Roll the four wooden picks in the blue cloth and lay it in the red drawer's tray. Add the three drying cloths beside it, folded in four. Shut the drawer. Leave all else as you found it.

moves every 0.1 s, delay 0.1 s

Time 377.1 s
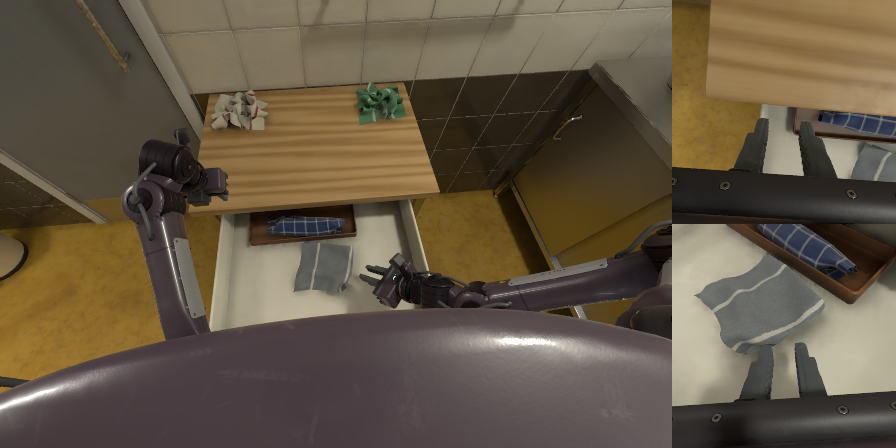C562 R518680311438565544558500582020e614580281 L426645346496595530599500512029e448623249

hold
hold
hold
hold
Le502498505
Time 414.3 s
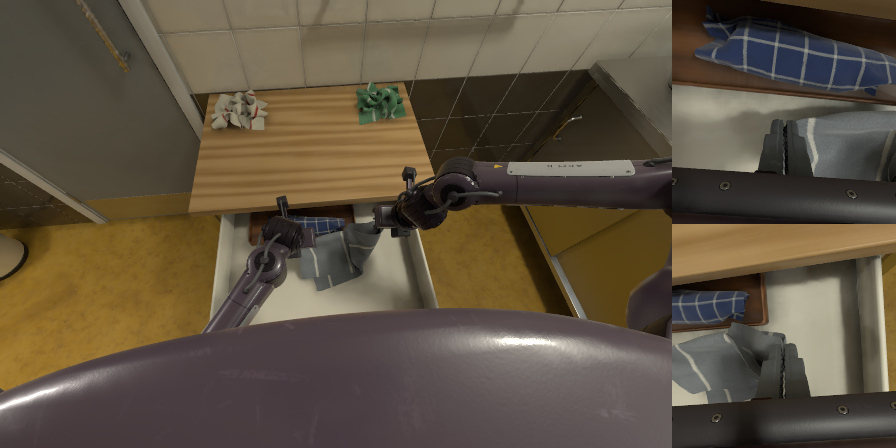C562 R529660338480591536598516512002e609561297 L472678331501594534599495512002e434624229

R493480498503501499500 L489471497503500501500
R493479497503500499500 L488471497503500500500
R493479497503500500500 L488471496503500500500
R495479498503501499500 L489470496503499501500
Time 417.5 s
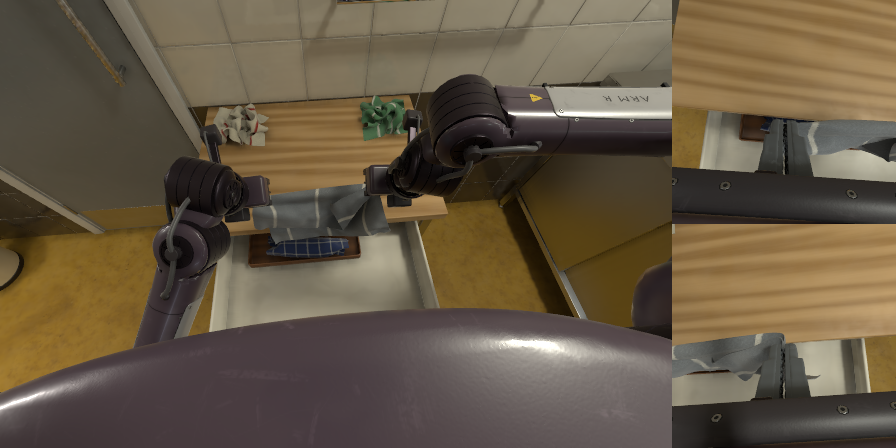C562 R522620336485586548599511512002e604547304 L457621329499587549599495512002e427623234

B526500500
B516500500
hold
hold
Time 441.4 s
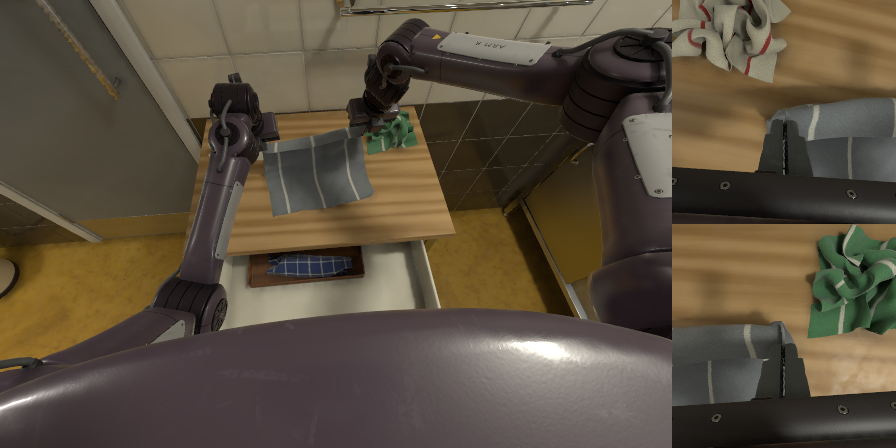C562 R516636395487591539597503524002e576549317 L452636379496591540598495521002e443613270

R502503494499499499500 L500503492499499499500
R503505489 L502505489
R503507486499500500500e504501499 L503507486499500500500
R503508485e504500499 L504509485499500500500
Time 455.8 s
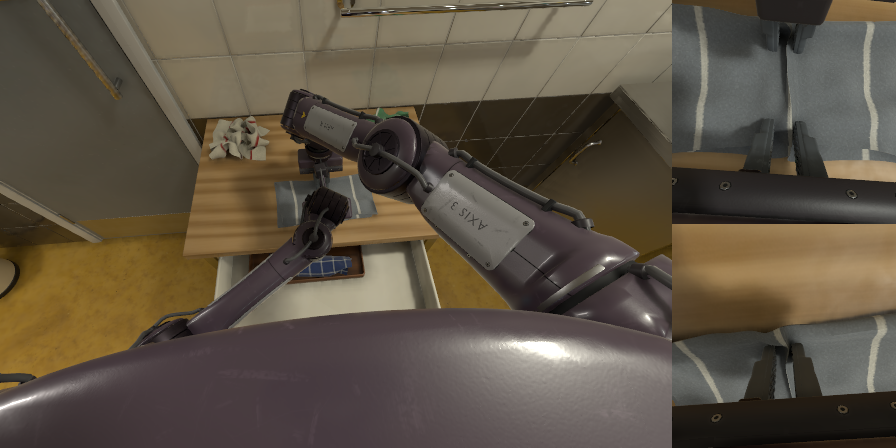C562 R489666370501600493599500511010e521569309 L493665348495588547599499512018e438621255

R502502497500500500504
L500504499500500500496
R501501497500500500504
L499504499499500500497
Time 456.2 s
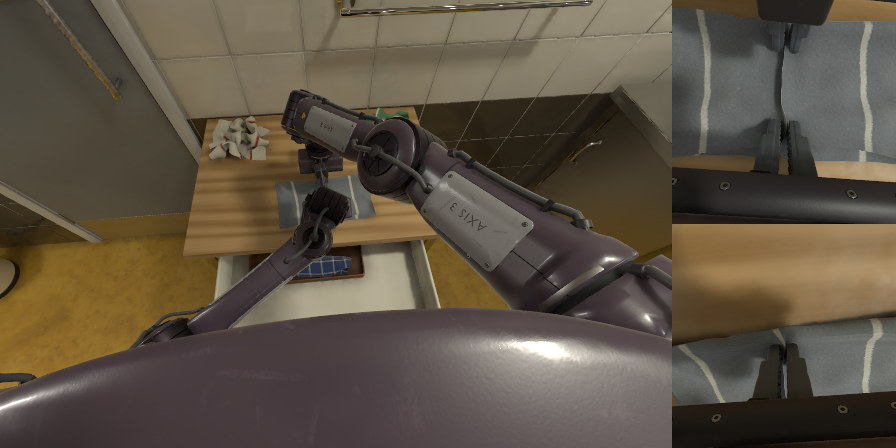C562 R490666370501600493599500511002e521569309 L493665348495588547599500512007e437621255

R501502497500500500504
hold
hold
L499504498500500501497
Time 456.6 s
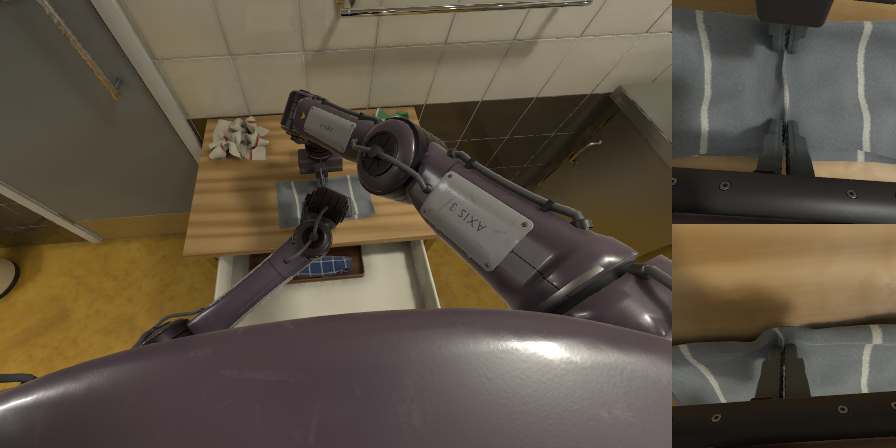C562 R489666370501600494599500511002e521569309 L493665349495588547599499511004e438621255

hold
hold
L499505499499500500504
hold
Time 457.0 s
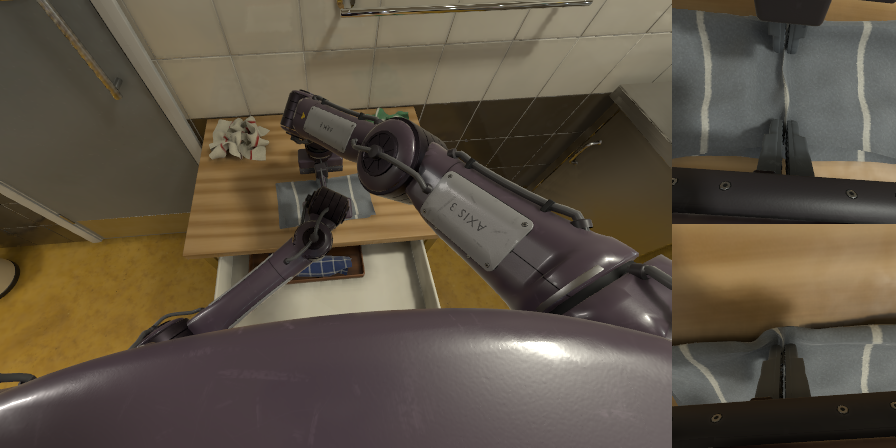C562 R490666370501600493599500511002e521569309 L493665349495588547599499511003e437621255

L498504498
hold
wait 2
R501498497499500500500 L499501499
R502494497499500501500e506493505 L499497498
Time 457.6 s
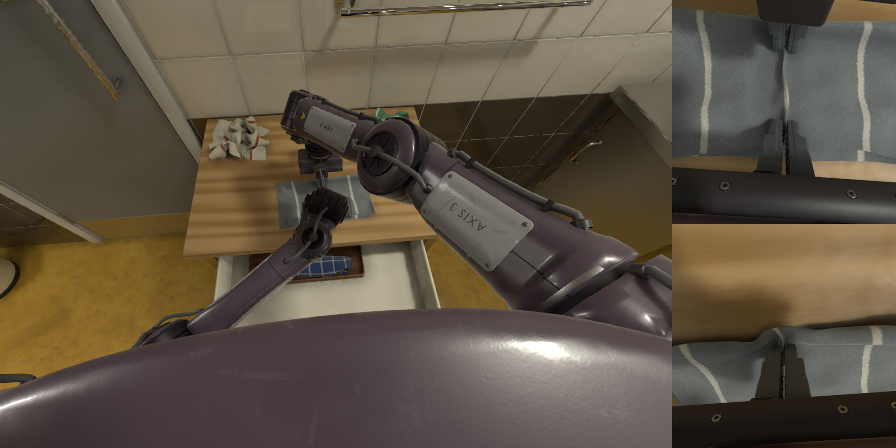C562 R489666370501600493599500511002e521569309 L493665348495588547599499511004e437621255

R502488498499500502500e510487509 L499490498498500500500
R502482497498500502500 L500484497
R503478495498500502500 L501481496499500500500
R503477494498500503500 L500479496499500500500
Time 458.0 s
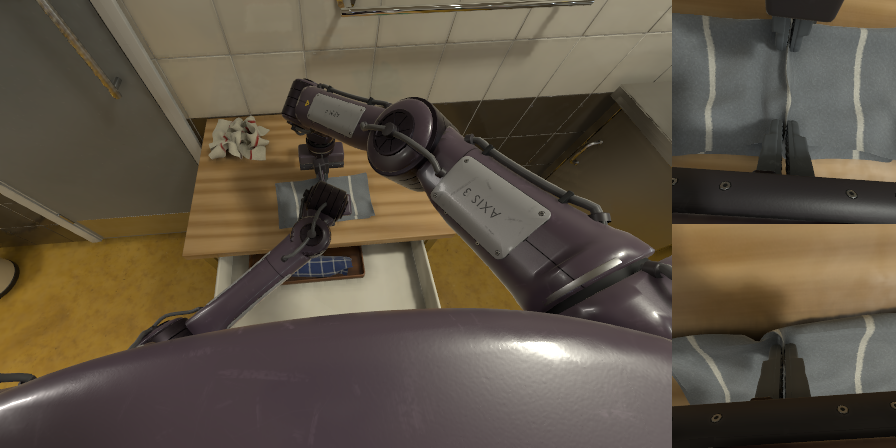C562 R490660369499600491599502512002e526562312 L493660347495589545599499511003e437620255

R503477495497500503500 L500478496498500500500
R502477495497500503500 L500478496
R502477493497500503500 L500478495499500499500
R502476492497499503500 L500478494498500498500
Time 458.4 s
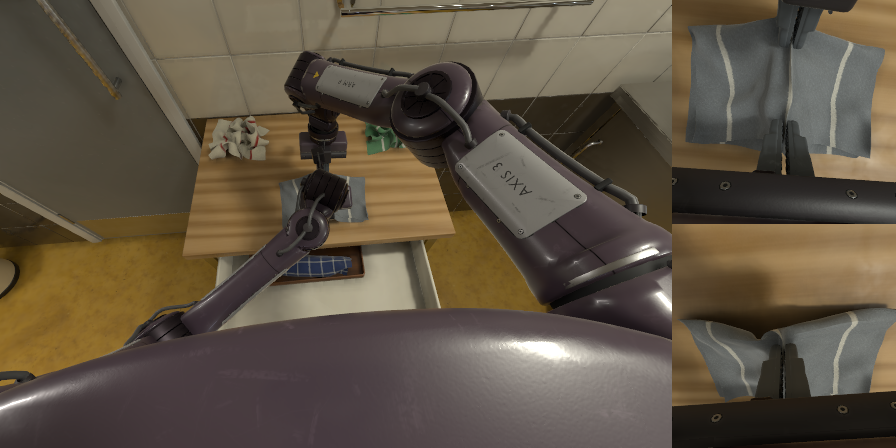C562 R490650368494599487599507511002e533555316 L493650346496590543599499511003e435619258

R501476491497499503500 L500477493498500498500
R501477491497500503500 L500477493499500498500
R501477490497500503500e512483504 L500477492499500497500
R501476488497500503500 L501476490498500497500
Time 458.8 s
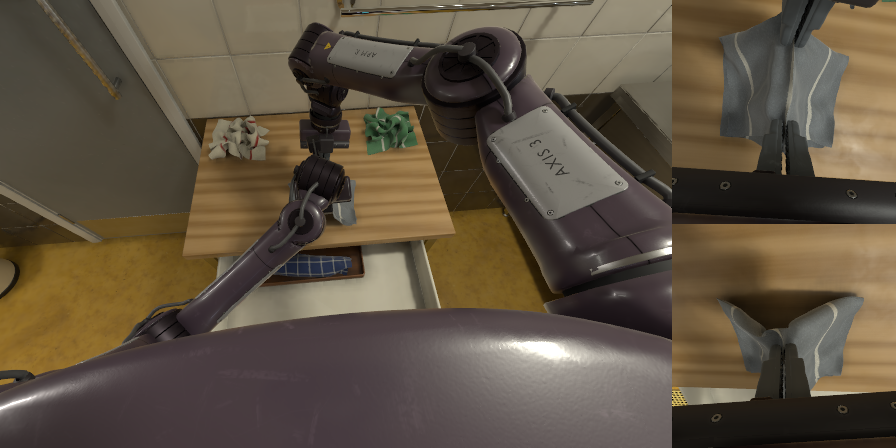C562 R490641366490598483599512512002e538549318 L492642343498591541599497511003e435619258

R501476487497500503500 L501476488498500498500
R501476487496500504500 L501476488498500498500
R501478487496499503500 L500478489
R500481488497499503500 L500480490499500498500
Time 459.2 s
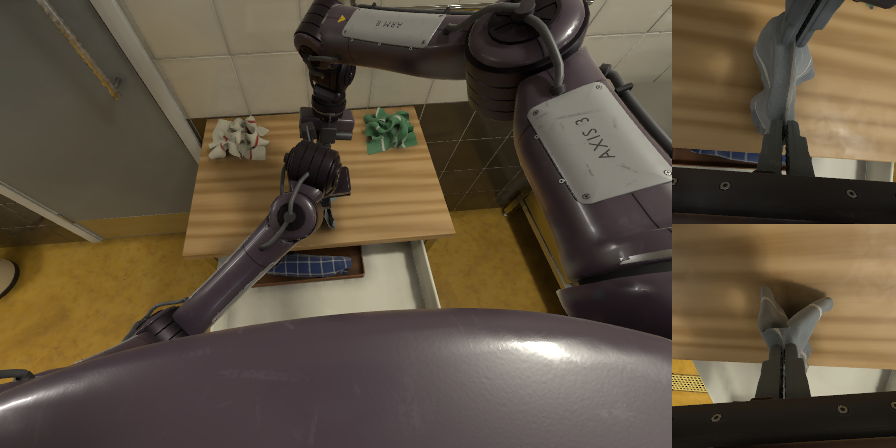C562 R490630360485596478598518511002e547541319 L493630338503592539599492512003e435618260

R499485490 L500485491499500498500
R500489492499500501500 L500489493
R500494495499500501500 L500494496
hold
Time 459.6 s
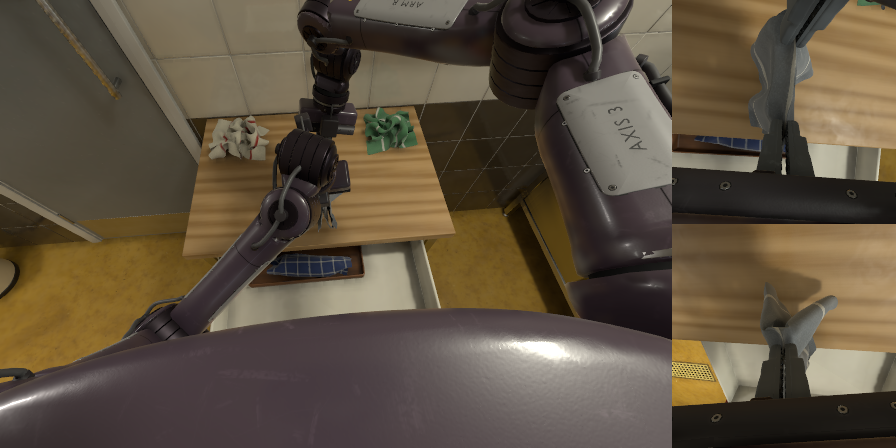C562 R490624357483595475597521511002e551539319 L493624335504592538599491512003e435618261

hold
L500499499
hold
hold
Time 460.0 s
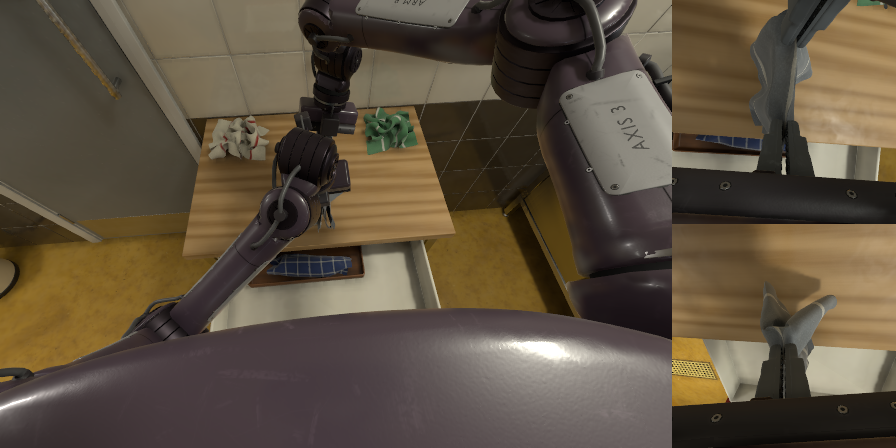C562 R490624357483595475597521511002e551539319 L493624335504593538599491512003e435618260

R501499497
hold
hold
hold
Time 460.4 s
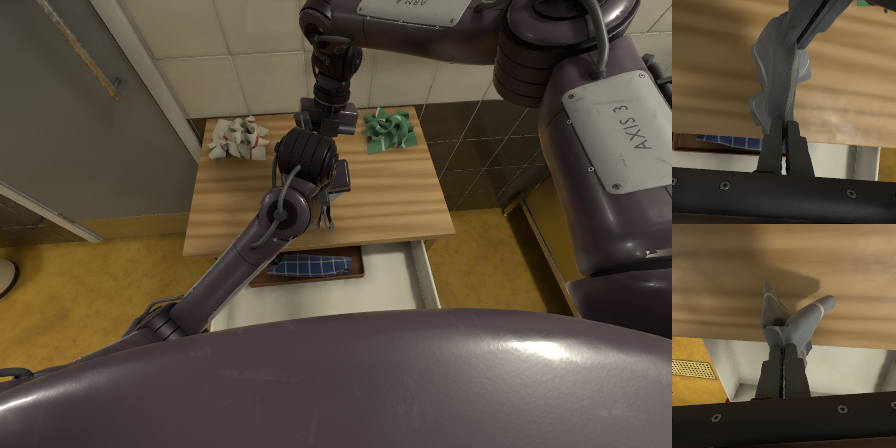C562 R490624357482595475597521511002e551539319 L493624335504592538599491512003e435618261

hold
hold
hold
B494500500
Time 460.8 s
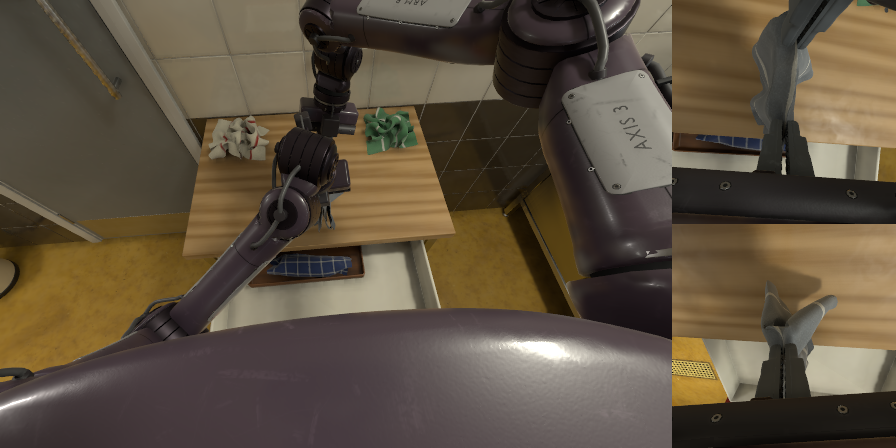C562 R490624357483595475597521511002e551539319 L493624335504592538599491512003e435618261

B482500500
B467500500
B454500499
B447500499
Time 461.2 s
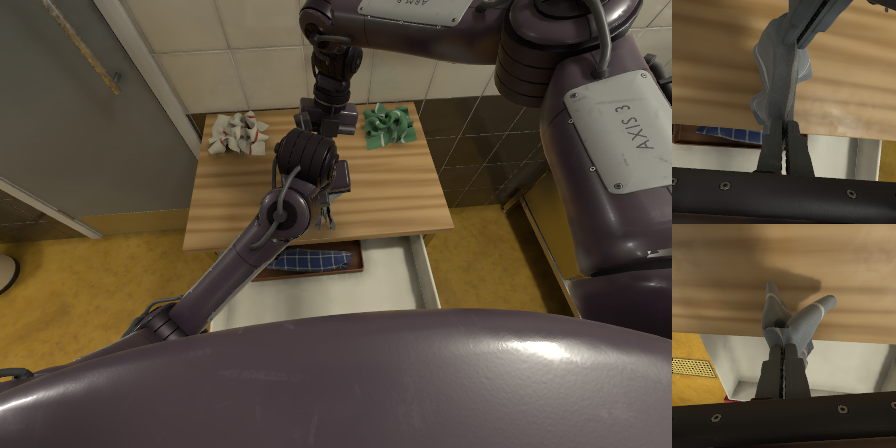C562 R491624355483595474597521511002e553538313 L493624334504593537599491512003e436618255

B446500499
B450500500
B460500500
B473500500
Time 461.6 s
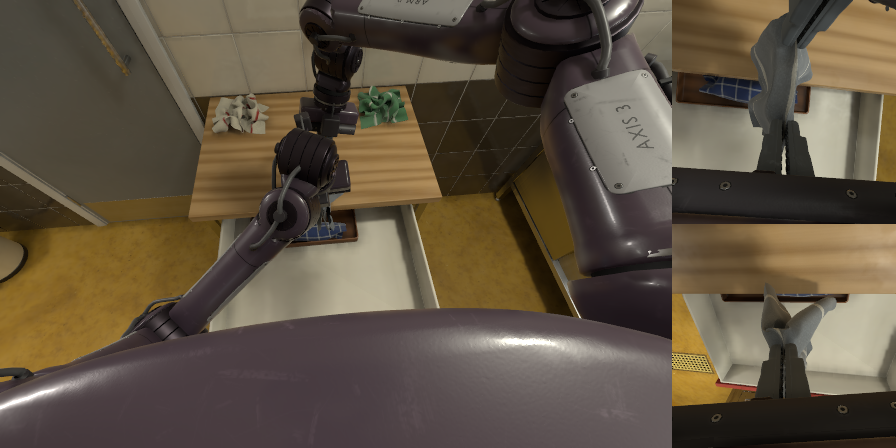C561 R490623358482595475597521512002e551539319 L493623336504592538599491512003e436618261

R500502502 B489500500
hold
hold
hold
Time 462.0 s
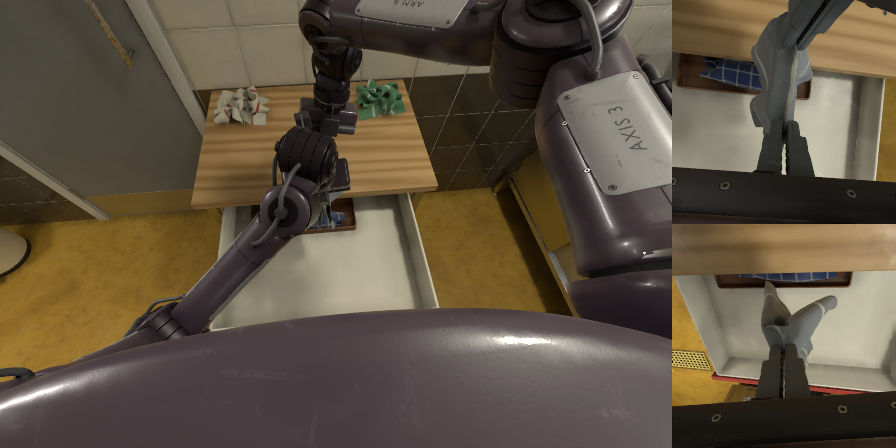C562 R490624358483595475597521511002e550539320 L493624336504593538599491512003e436618261

hold
hold
hold
hold
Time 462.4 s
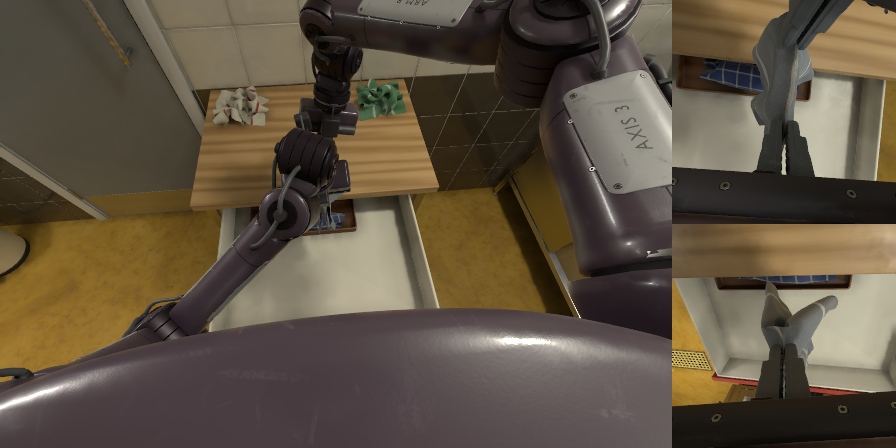C562 R491624357482595475597521511002e552539319 L493624335504592538599491512003e435618261

hold
hold
hold
hold
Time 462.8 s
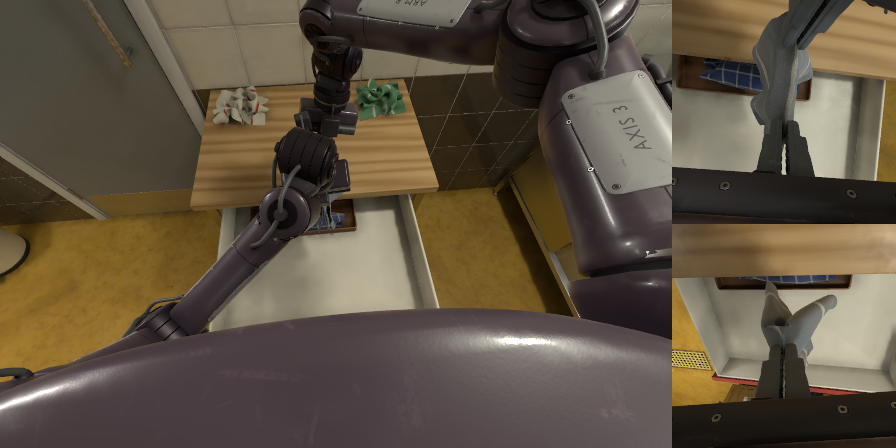C562 R490624357483595475597521511002e552539319 L493624335504593538599491512003e435618260

hold
hold
hold
hold
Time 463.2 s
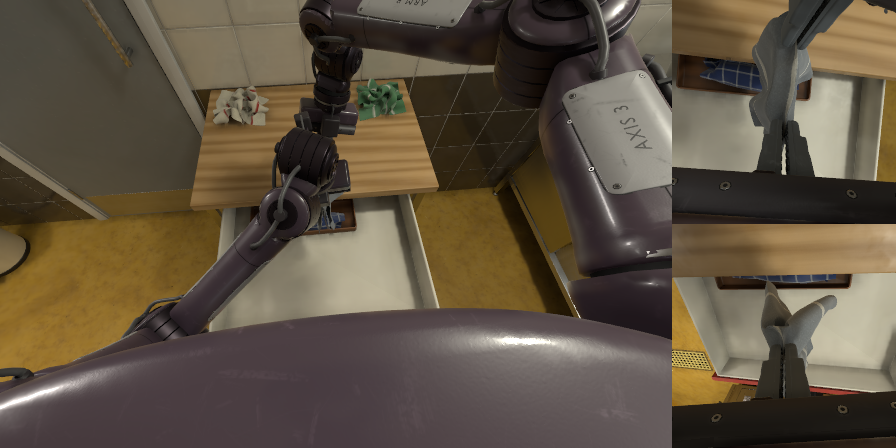C562 R490624357482595475597521511002e551539319 L493624335504592538599491512003e435618261

hold
R502499494 L502499494
R505500490e509498500 L504500490
R507501486e512494499 L508501486499500500500
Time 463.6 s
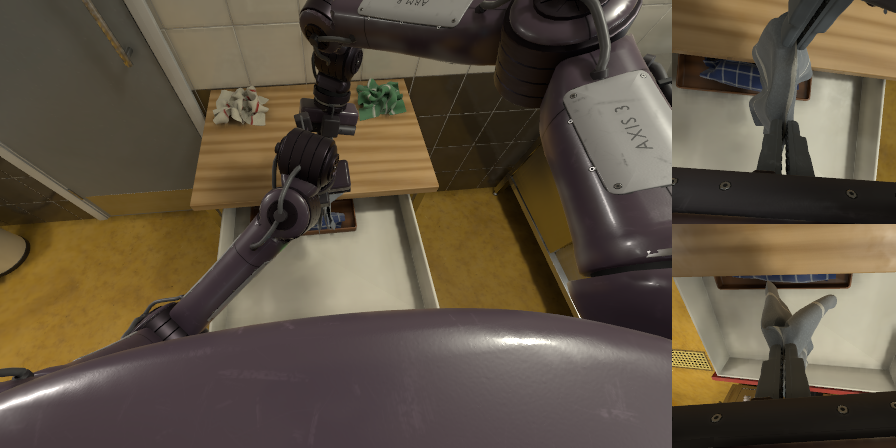C562 R491624355483595475597521511002e554538319 L493624334504592538599491512003e435618260

R510502483499500500500 L510503482498500499500
R512505481 L512505481
R514507481499500500500 L514506481498500499500
R514509482499499500500 L515508482
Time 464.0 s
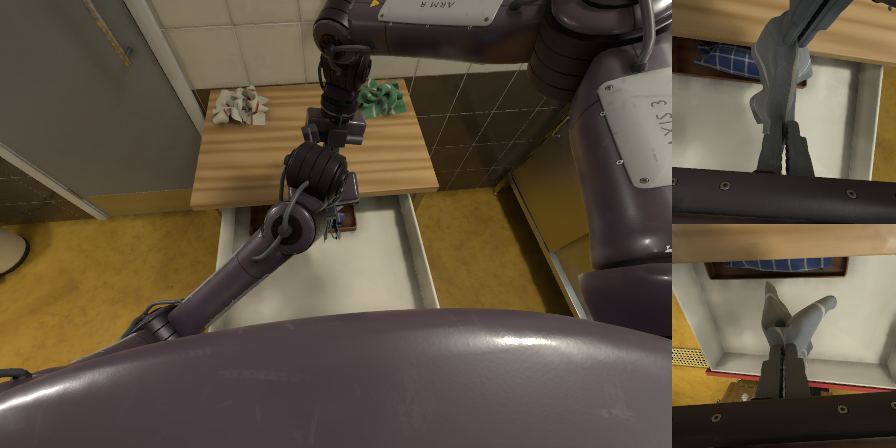C562 R496625349483595474597521511002e564537319 L498625327505593536599490512003e434618260

R515511484498499500500 L515510483498501499500
R515513486 L515512486
R516515488499500499500 L517514488498500499500
R520520490 L520520489
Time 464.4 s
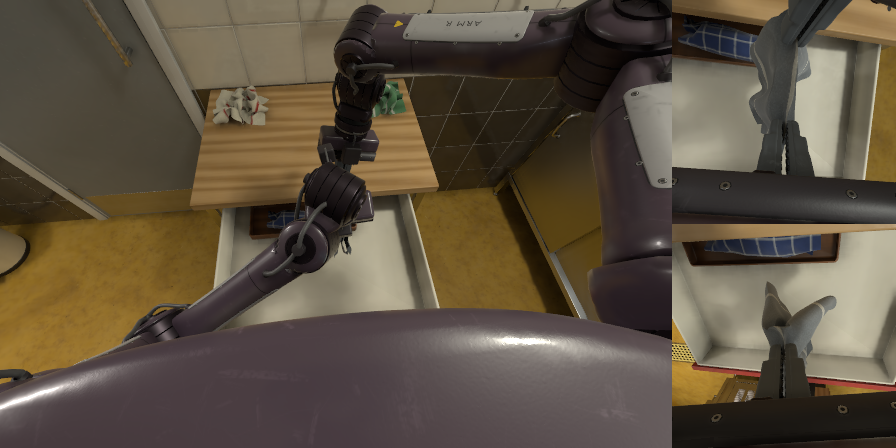C562 R502631342483594472597521512002e571541318 L505631321506594534599490512003e435619259

R524526492499500499500 L524526491499500500500
R525530493499500499500 L526530493499501500500
R524532495499500498500 L525532494
R521532496 L520531495499500499500
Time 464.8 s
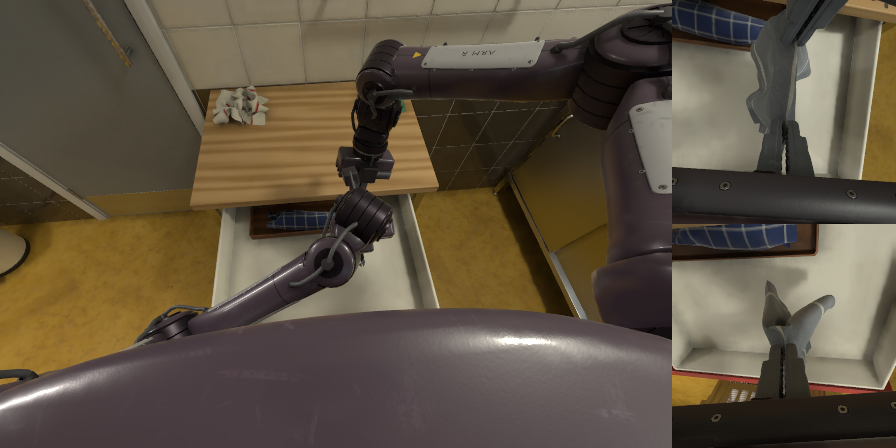C562 R513643339485594470597519511002e577547317 L516643318506595531599490512003e440620257

R515529497500500499500 L514529497499500499500
R506524498500500499500 L506524497
R498519498 L498520497500501499500
R490516498 L491517498500500498500
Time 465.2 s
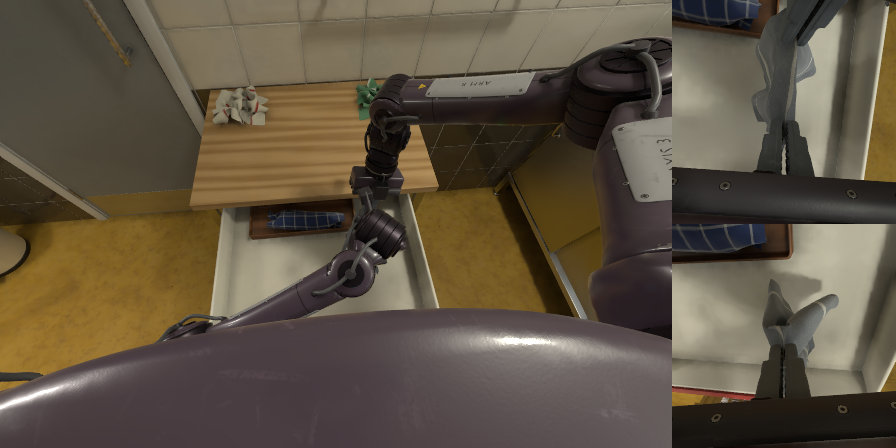C562 R518656339487594469598518511002e576553317 L521655317506595530599490512003e443622253

R486515498 L486516498500500498500
R483514497 L482514497
R481513497500500500500 L481513496500500499500
R479513497e477508503 L480513497
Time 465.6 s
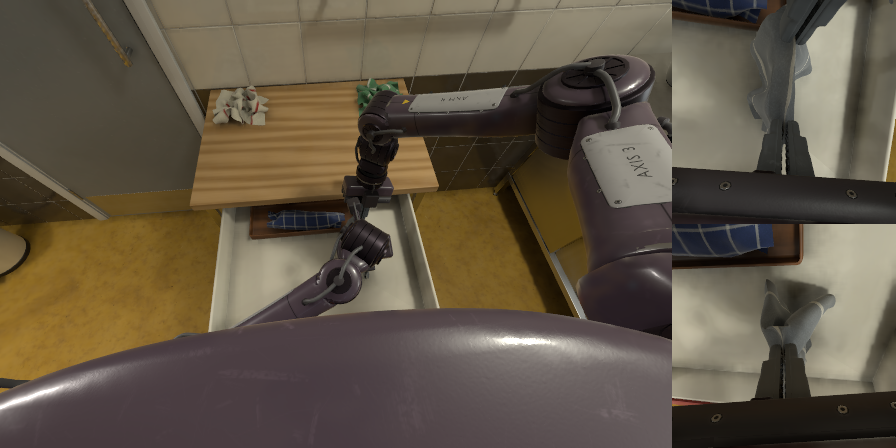C562 R512663338487594469598517511002e569558318 L515662316508595530599488511003e439623244

R479513497 L479513497500500499500
R480513497 L479513497
R481513497 L481513497501500499500
R482513497 L482514497501500499500
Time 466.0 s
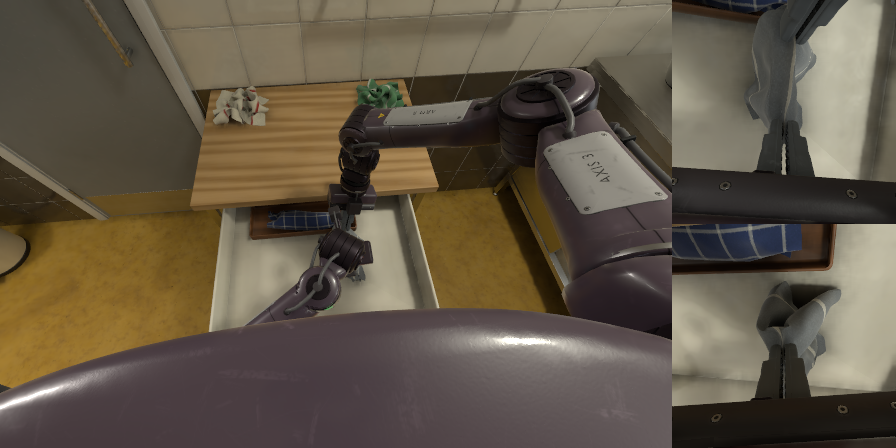C562 R503670337487594469598517511002e560563319 L506669315510595530598486512003e436624235

R483514497 L483515497500500498500
R483514498 L483515497
R483514498 L483514497
R483514497 L483514497501500499500
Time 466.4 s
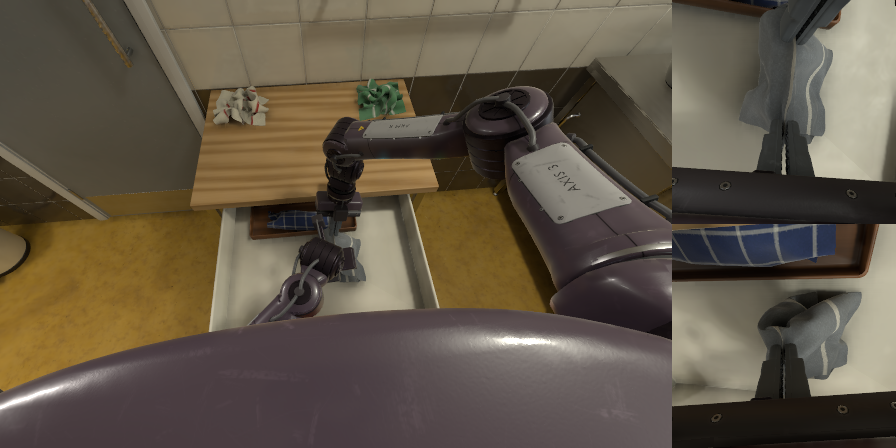C562 R495676336487594469598517511002e551568318 L498676314512595530598484511003e436624226

R483514497 L483514497
R484513498 L484513497500500499500
R485512497 L485512497500500499500
R486511497 L486512497500500499500
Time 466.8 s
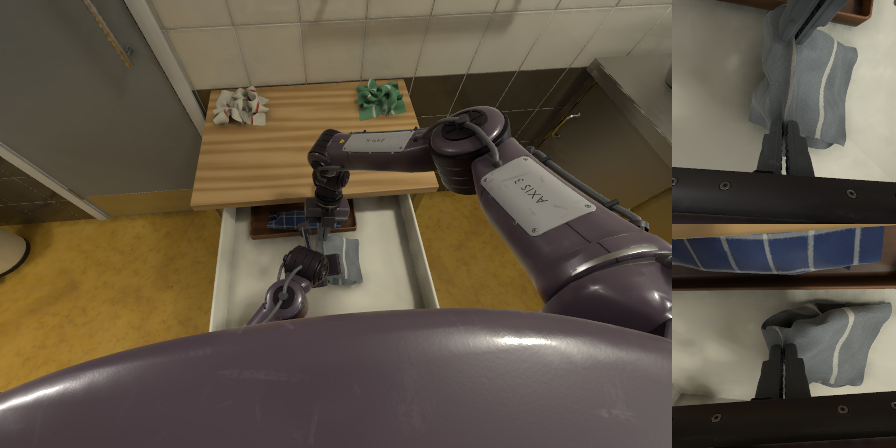C562 R488683335487594469598517511002e542574315 L491682313513594531598482511003e438623218

R486511498e476507492 L486511498500500499500
R487510498 L487511498500500499500
R488509498 L487510498
R489510498 L488509498500500499500
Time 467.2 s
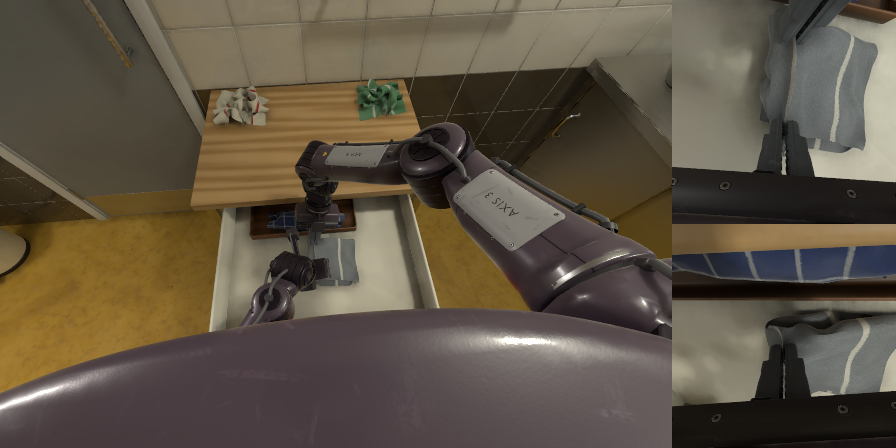C562 R482688335487594469598517511002e533577311 L485687312515594531598481511003e440622213

R489509498 L489508498
R490507498 L490508497501500499500
R491506498 L491507498
R494504498 L494505498
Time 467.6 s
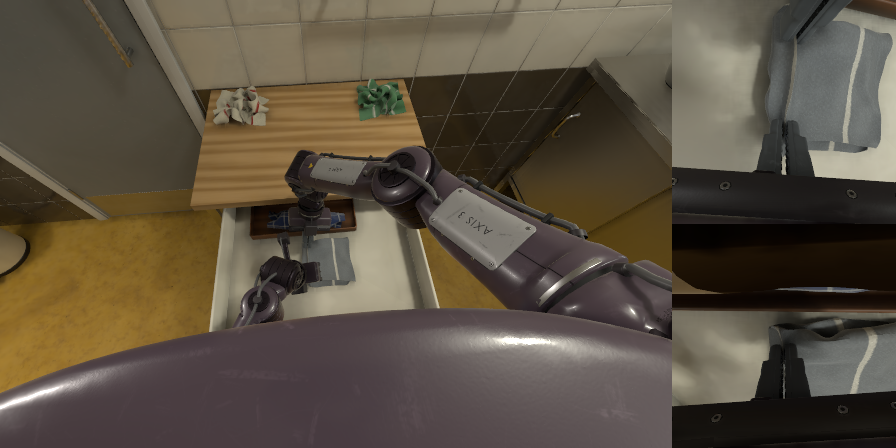C562 R477692334487594469598517511002e524582305 L480691312516594531597480511003e441621210

R496502498e492503494 L496503499
Re497501498
hold
hold
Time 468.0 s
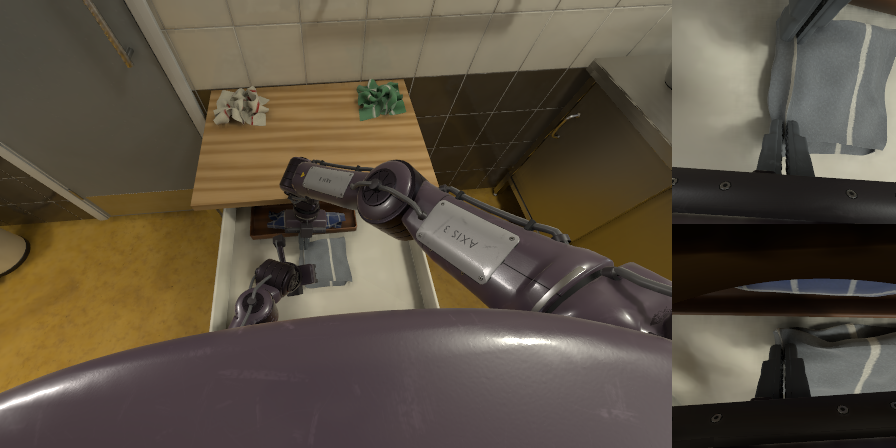C562 R475693334487594469598517511002e522583303 L478693312516594532597479511003e442621210

hold
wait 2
R502499499
hold
hold
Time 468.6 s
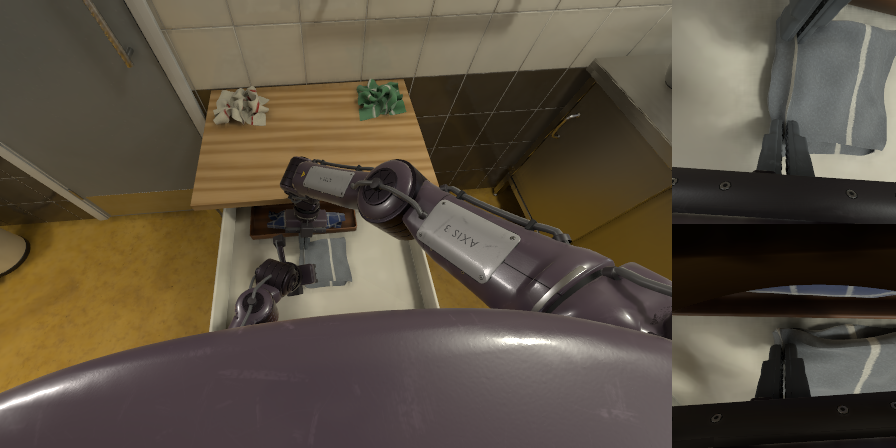C562 R475693334487594469598517511002e522583303 L478693312516594532597479511003e442621210

hold
R501498499500500500527 L500500499500500500526
hold
L501499499
hold
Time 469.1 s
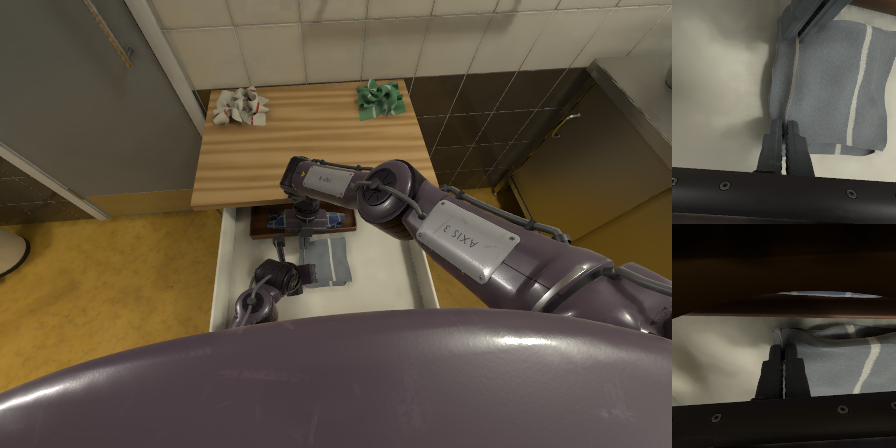C562 R475693334487594469598517511011e522583303 L478693312516594532597479511008e442621210

hold
hold
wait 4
R499499498500500501500 L498500499
R496499497501500502500 L495500499
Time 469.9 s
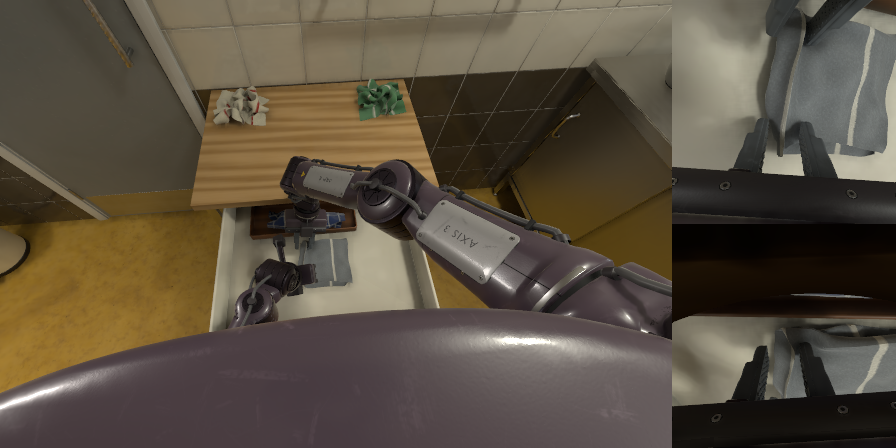C562 R475693334487594469598517511029e522583303 L478693312516594531597479511029e442621210

R492499496501500503500 L492499499
R490498496500500504500 L490499499500500501500
R488498495500500505500 L489499498
R489498496501500506500 L489500498499500501500
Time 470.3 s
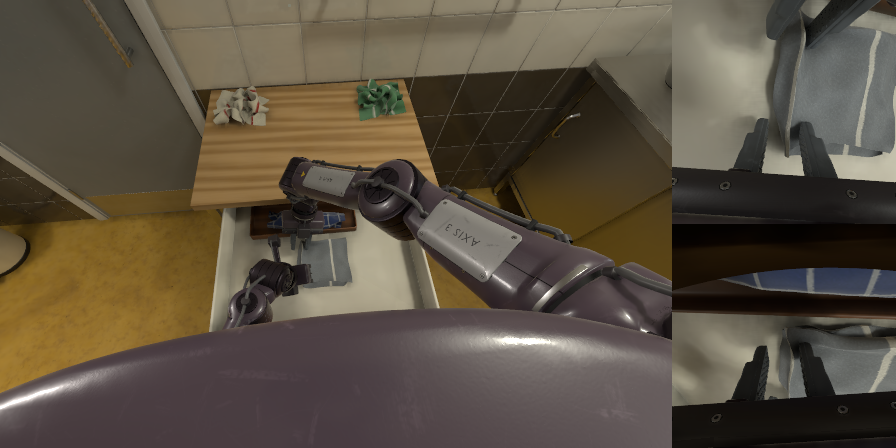C562 R471693333482593469597522511029e523583304 L474692312516594531597480511029e441621209

R490498496501500506500 L490500498499500502500
R492497498501500506500 L490499498
R493496498501500505500 L490497498500499501500
R496493498500501503500 L492494499500500502500
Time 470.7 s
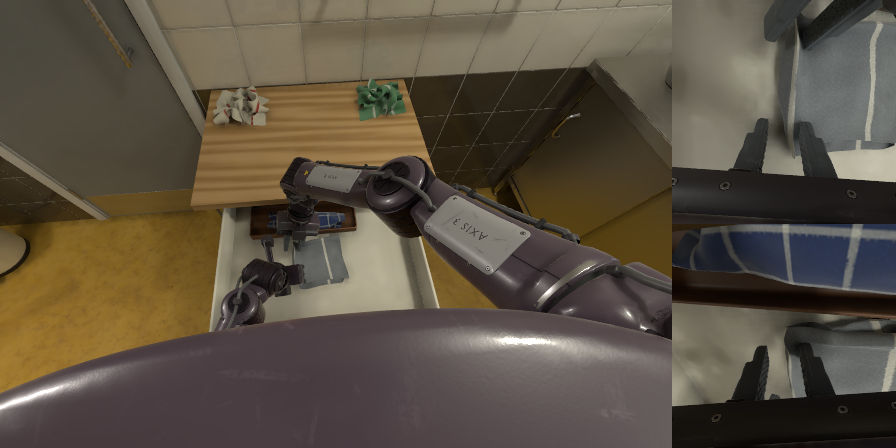C562 R466692332474592471595531512029e527583306 L469692311514594530598482512029e441620208

R497486497 L493488499500500503500
R499480498 L493482499
R502477500502500500500 L496480499501500502500
R509477500503500499500 L500480500
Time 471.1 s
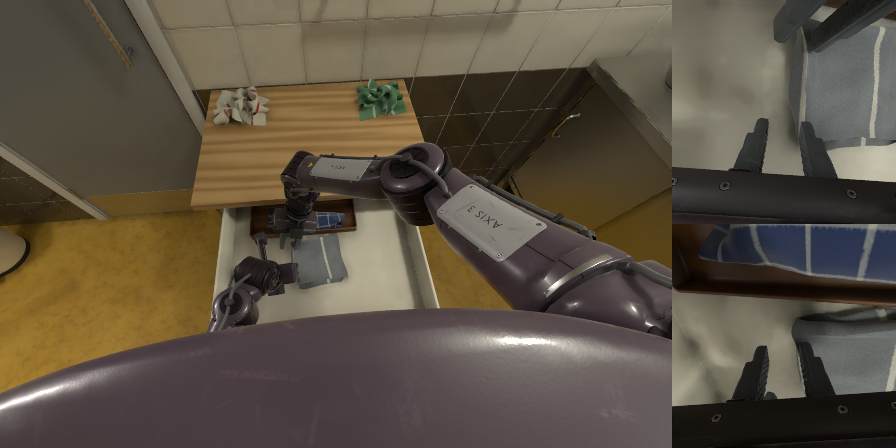C562 R465686332472592471594532511029e533578311 L466686311511595531598485512029e438620206

R520477502503501498500 L504480500501500501500
R530477504504501498500 L506480501502500500500
R539477506504501498500 L507480502502499500500
R543477508504501497500 L509479503502499500500
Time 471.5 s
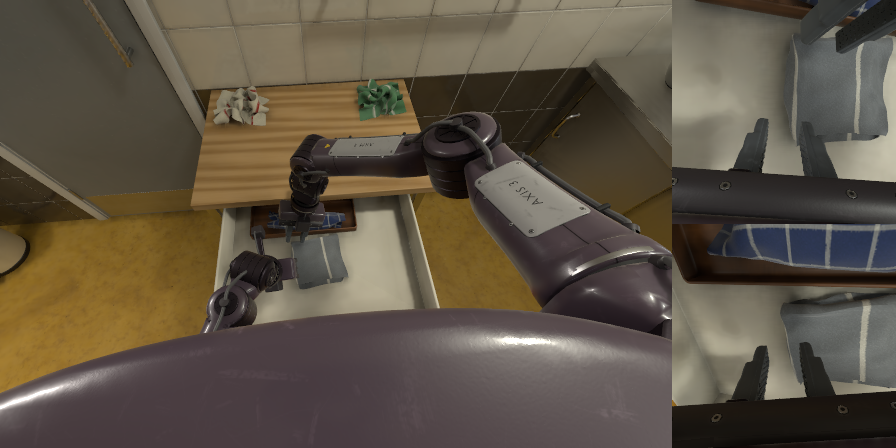C562 R475676334474594477595529512029e551570317 L467678311510594533598486512029e436620206

R544477509504501497500 L509479503502500501500
R542478510504501498500 L509480504502500501500
R539478512507502498500 L508479506502500501500
R536477514509502499500 L508477508502500502500
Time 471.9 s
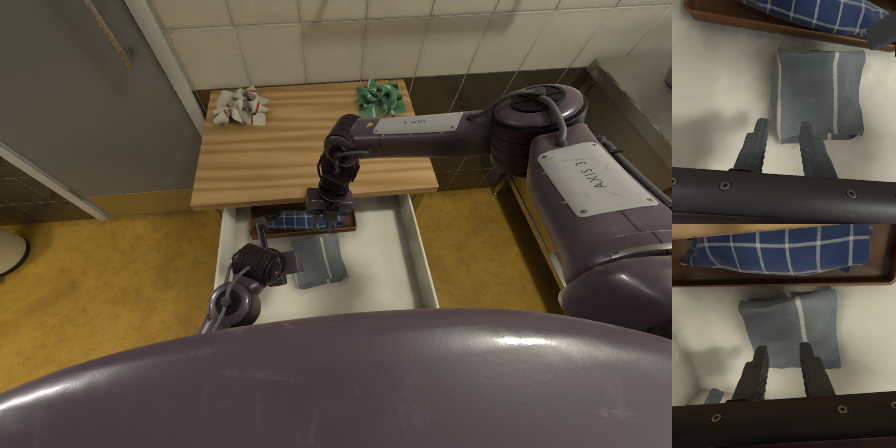C562 R494666339478596485596524512029e570562318 L470669313509593536598486512029e430620210

R536477515510502499500e535480494 L508477512503500502500
R538477515511502499500e534479492 L507477516503500502500
R538477515511502499500 L507476519503500502500
R537478515510502499500 L507477522503499502500
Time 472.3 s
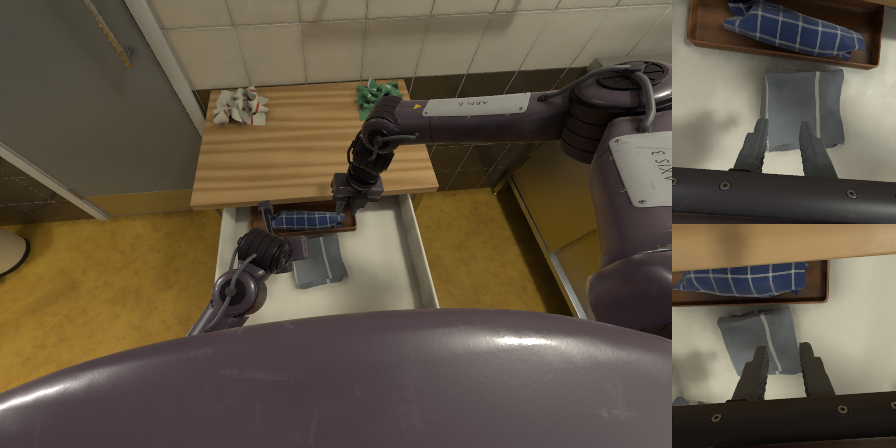C562 R510656346478598502597521512029e587554314 L474658320506592539599489511029e425621222

R535480515510503499500 L508480524502499502500
R533483514510502499500 L508483525502500502500
R530487513510502499500 L508487526503500502500
R527491513509502499500e518494488 L509492527503500502500
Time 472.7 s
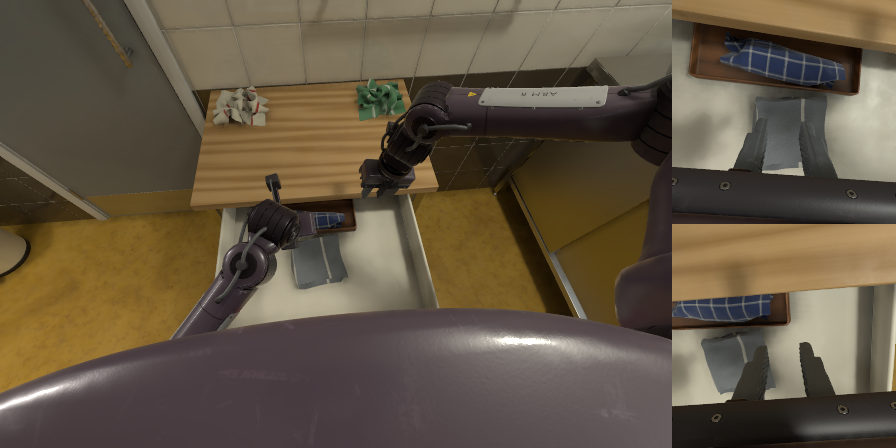C562 R525648353480596518598518512029e600550306 L477650331502590543599492512029e426622236

R523493515508501499500 L509494530502499501500
R520494519508501499500 L510495532
R517495523507501498500 L511496536501499501500
R514495526507501498500 L511497539501498501500
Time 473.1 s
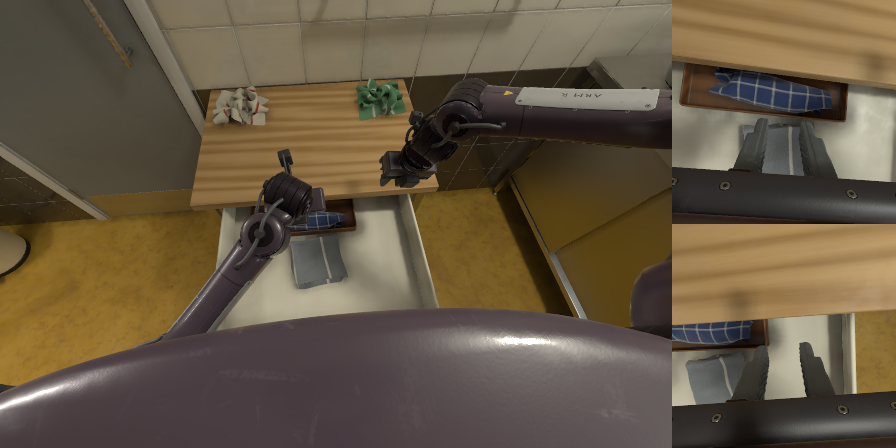C562 R535645361482594530598515512029e605548302 L481648345500589545599494513029e433621250

R511495529507501499500 L511497542501498501500
R509496530507501499500 L512497544
R507496529507501499500e492498508 L512497543501499500500
R504497526506501499500e491499508 L510498539502499500500
